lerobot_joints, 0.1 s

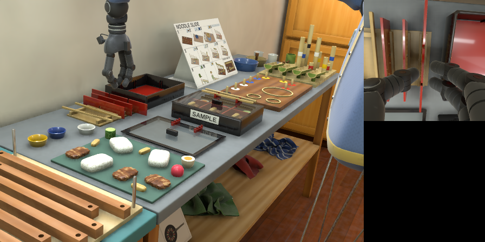R joints 115 21 -139 83 -57 26 -109, 897 -230 101, -2 -6 -100, -20 -98 7, 16, tips 0 -20 176, 15 19 178, -15 19 178. Torso joints 658. Camera 196 1080 520, 30 -89 -35, -93 -35 8
{"j1.pos": 115.0, "j2.pos": 20.6, "j3.pos": -138.9, "j4.pos": 83.3, "j5.pos": -57.1, "j6.pos": 26.4, "j7.pos": -108.5, "grip.pos": 10, "thumb_x.pos": 0.0, "thumb_y.pos": -19.8, "thumb_z.pos": 176.5, "index_x.pos": 15.2, "index_y.pos": 18.6, "index_z.pos": 178.0, "middle_x.pos": -15.2, "middle_y.pos": 18.6, "middle_z.pos": 178.0, "t1.pos": 657.7}

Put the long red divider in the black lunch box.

{"j1.pos": 114.6, "j2.pos": 21.1, "j3.pos": -138.2, "j4.pos": 83.5, "j5.pos": -57.5, "j6.pos": 25.3, "j7.pos": -108.7, "grip.pos": 11, "thumb_x.pos": 0.0, "thumb_y.pos": -20.7, "thumb_z.pos": 175.8, "index_x.pos": 15.2, "index_y.pos": 18.4, "index_z.pos": 178.1, "middle_x.pos": -15.2, "middle_y.pos": 18.4, "middle_z.pos": 178.1, "t1.pos": 658.3}
